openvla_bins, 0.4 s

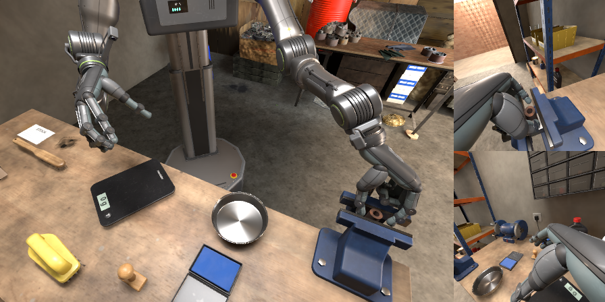R -227 -61 522, 67 70 24, -27 53 -80, 114, tips 18 -13 147, 25 124 148, 5 125 149, -15 125 145, -33 123 122. L 334 142 498, -11 91 41, -90 -27 34, 25, tips 17 -26 148, 18 -86 149, 7 -52 88, -12 -48 78, -26 -46 71. Camera 1463, -1 -71 -71

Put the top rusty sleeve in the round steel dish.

128 128 128 128 128 128 255 128 128 128 128 128 128 128 128 128 128 128 128 128 128 128 128 128 128 128 128 128 38 128 123 128 129 132 128 128 128 128 128 128 128 128 128 128
